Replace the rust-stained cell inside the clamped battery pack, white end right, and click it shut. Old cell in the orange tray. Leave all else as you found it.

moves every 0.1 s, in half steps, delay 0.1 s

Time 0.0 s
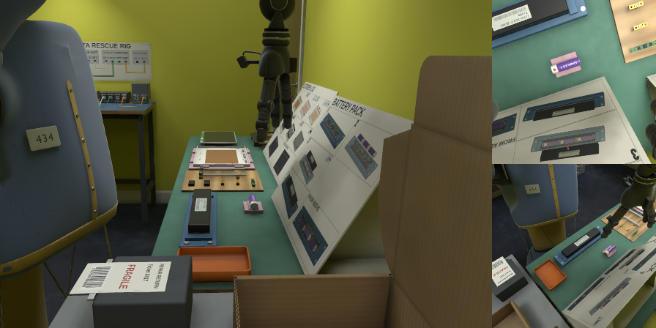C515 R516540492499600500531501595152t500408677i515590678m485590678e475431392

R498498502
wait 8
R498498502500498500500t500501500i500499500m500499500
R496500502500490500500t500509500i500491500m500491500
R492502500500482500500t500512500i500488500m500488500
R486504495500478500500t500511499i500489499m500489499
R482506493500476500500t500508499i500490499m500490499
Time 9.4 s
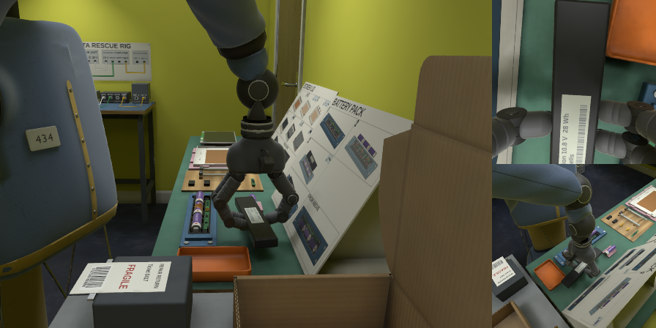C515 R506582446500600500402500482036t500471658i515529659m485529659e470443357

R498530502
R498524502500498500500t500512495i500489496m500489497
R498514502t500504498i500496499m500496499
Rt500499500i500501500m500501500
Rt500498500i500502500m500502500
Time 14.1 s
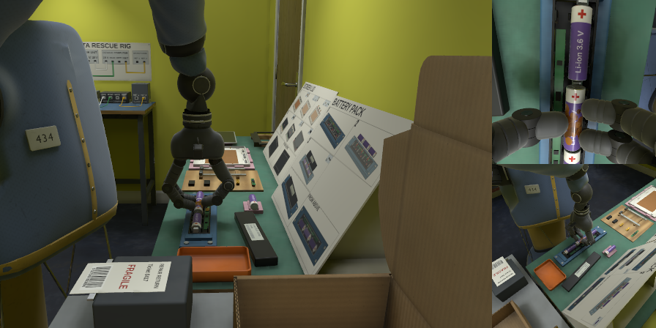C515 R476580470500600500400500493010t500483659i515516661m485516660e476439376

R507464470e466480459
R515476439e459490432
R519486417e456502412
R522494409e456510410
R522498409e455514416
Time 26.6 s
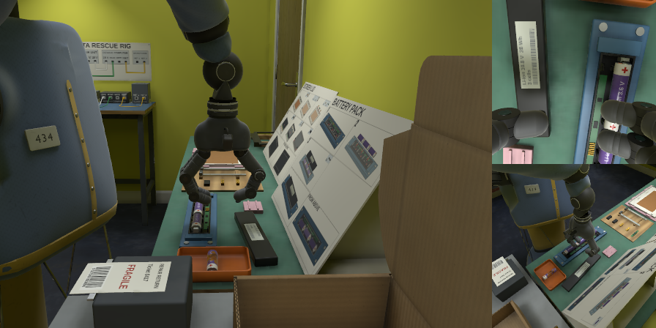C515 R493574457499600500401499487048t500464658i515534661m485534660e469439361

R560514458498494498500e501518476
R543520468498494498500e505518484
R529516479498494498500
R514508493
R502502500
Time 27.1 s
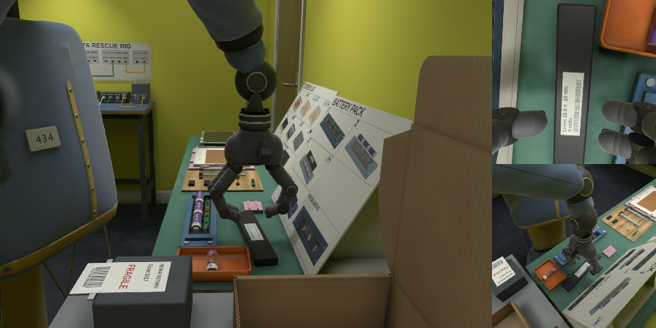C515 R506578447499600500402499481048t500464658i515535660m485535660e469443357

hold
hold
R498512504
R496524504
R496532504
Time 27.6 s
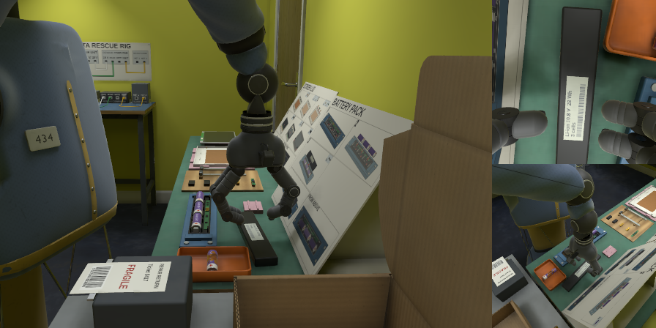C515 R506580447500600500402500481048t500464658i515535660m485535660e471445358

R498530504
R498526502
R500522502t500504500i500496500m500496500
R500512502t500505500i500495500m500495500
Rt500504500m500495500
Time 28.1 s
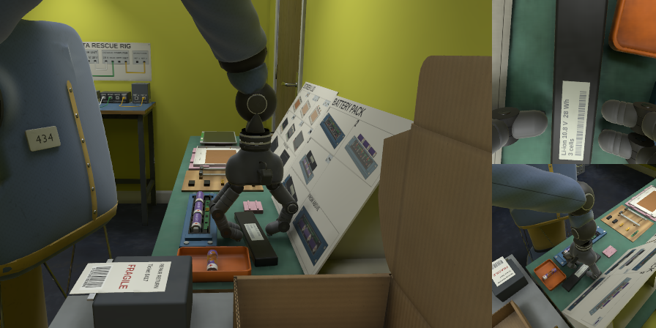C515 R506588448500600500402500481047t500465658i515534660m485534660e474449358

R498498502t500506500i500495500m500495500
Rt500501500i500499500m500499500
Rt500506498i500495498m500495498
Rt500513494i500490495m500490495
R500496502t500518491i500485493m500486493
R500482502t500516492i500486494m500486494e490488496
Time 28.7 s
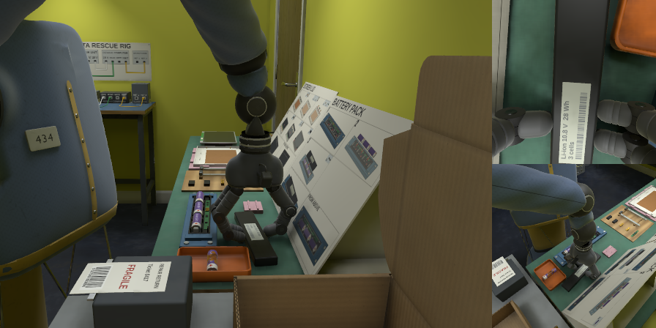C515 R506588448500600500402500481037t500470658i515529660m485529660e475449358

R498464504t500516493i500485495m500486495e482478495
R490446510500502500500e476470495
R479436517500504500500e472464497
R459448534500506500500e482470509
R438468551500508502500e497478524
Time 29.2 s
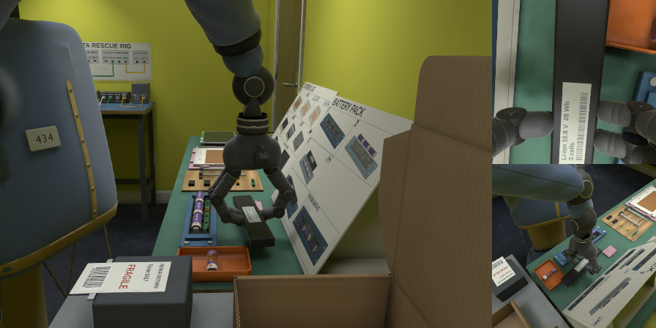C515 R503576450500600500401501483036t500471658i515529660m485529659e469441359

R425488561500508502500e509486534
R423496563500506502500e514492537
R427502559500506502500e518498537
R436502551502508502500e517500535
R448506540502506502500
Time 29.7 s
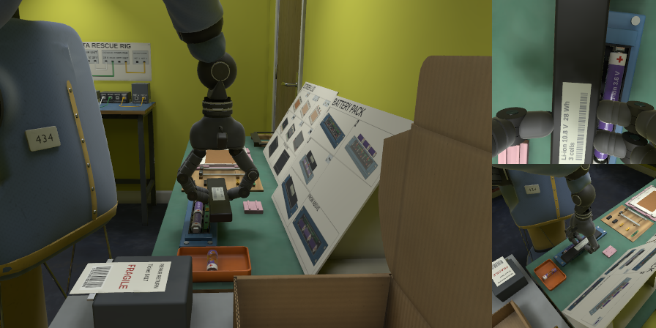C515 R486574463500600500401500489036t500471658i515529660m485529659e471437368

R465506529502504500500
R481504515
R494500506500502502500
hold
hold
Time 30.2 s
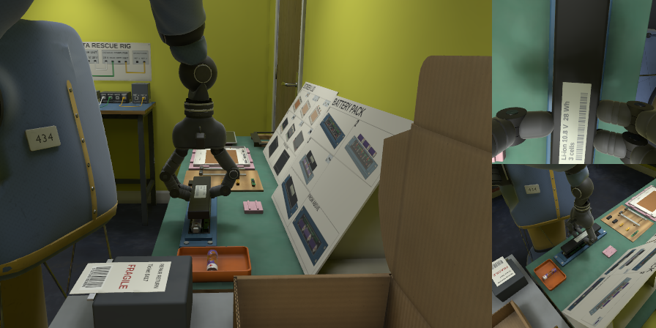C515 R477576469500600500400500493036t500471658i515529660m485529659e474438374

R500508504
R498518504498498500500
R498524504
R500520504
R500516502
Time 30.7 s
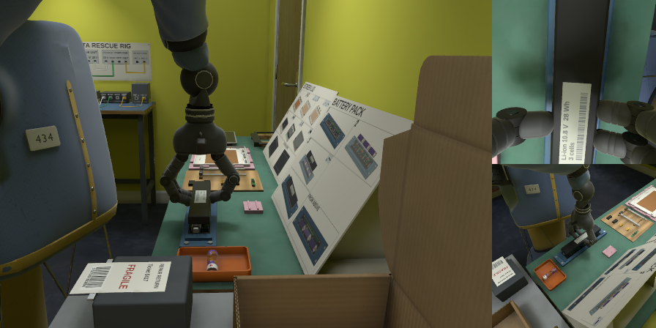C515 R477580470499600499400499493036t500471658i515529660m485529659e477440376

R498514500
R498514502
R498512502
R498512502
R498516502e508508508
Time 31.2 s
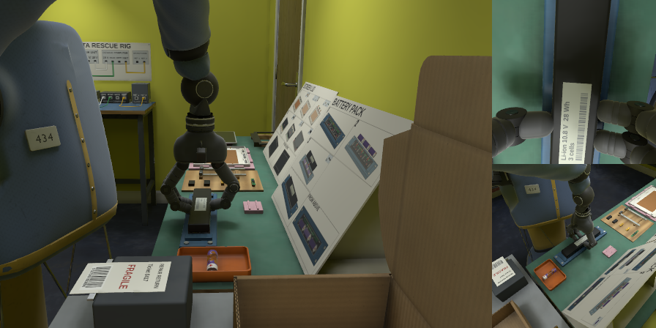C515 R477583470499600499400499493036t500470658i515529659m485529659e479443376

R498520502e508508508
R498522502e510514506
Re512518504
R498520502498500500500
hold
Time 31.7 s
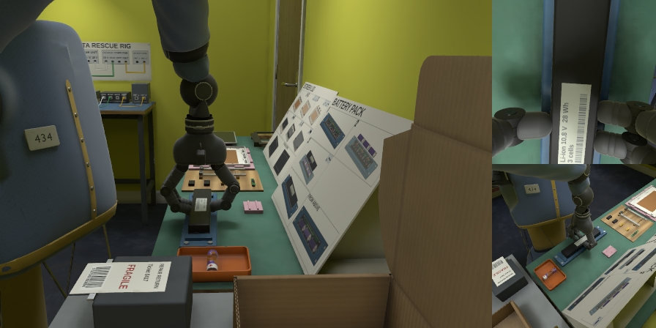C515 R477584470500600499400500493036t500470656i515528658m485528658e479442377

hold
R498510502
R498500502
R500494502
R500492502500500500500
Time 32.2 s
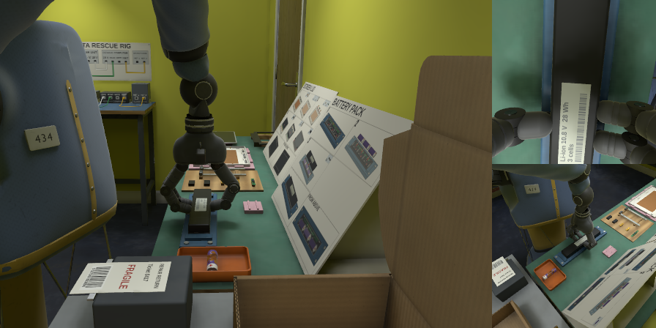C515 R477584470500600499400500493036t500470657i515528659m485528658e479442377

R498492502
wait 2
R498496504t500513495i500489496m500489496
R498498504t500504499i500496499m500496499
Rt500499500i500501500m500501500
hold
R500484502t500499500i500502500m500502500
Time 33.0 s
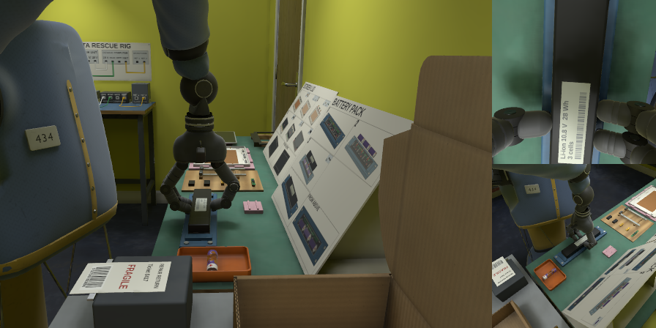C515 R477583470500600499400500493039t500468659i515530660m485529660e478441377

R500466502t500498500i500503500m500503500
R498444502t500494502i500508504m500508505
R496428502t500491510i500511514m500511515e457458480
R492416502t500487516i500508513e447450478
R488410501e443452476
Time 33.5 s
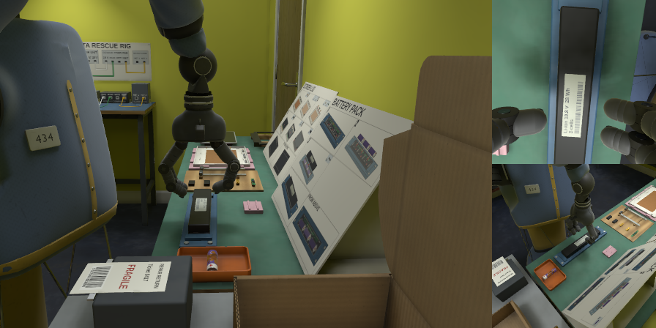C515 R477567470500600499400500493061t500458668i515542672m485542673e468432373

R484412501i500504505m500504504e445456476
R482422501t500496503i500504503m500503502e451462478
R484440501t500499500
R488460501t500501499
R494478502t500502499
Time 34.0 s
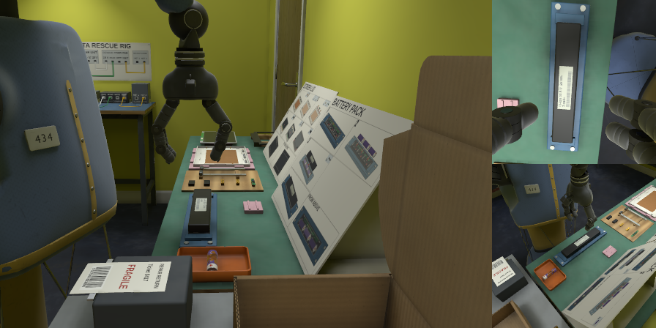C515 R473549469500600499400500493071t500452676i515546677m485545676e456422368

hold
hold
hold
hold
hold
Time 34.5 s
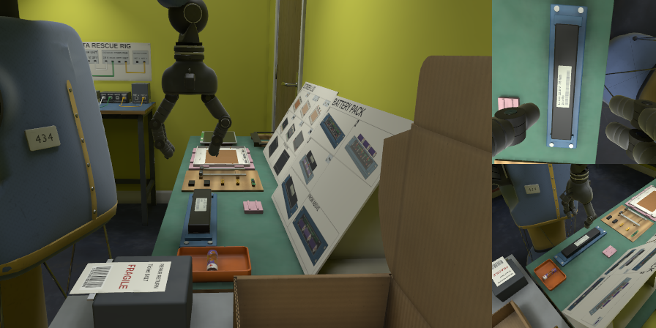C515 R473548469500600499400500493070t500453675i515546677m485545676e456422368

hold
hold
hold
hold
hold
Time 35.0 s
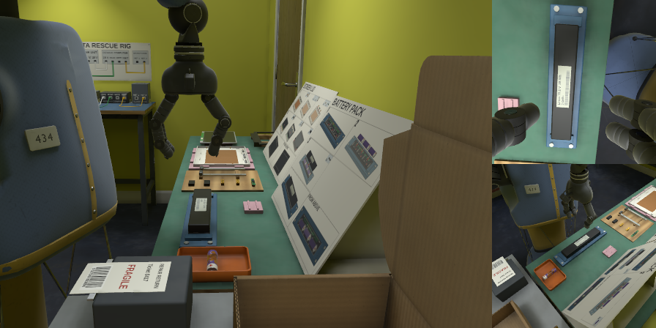C515 R472548469500600499400500493070t500453675i515546677m485545676e456422368

done
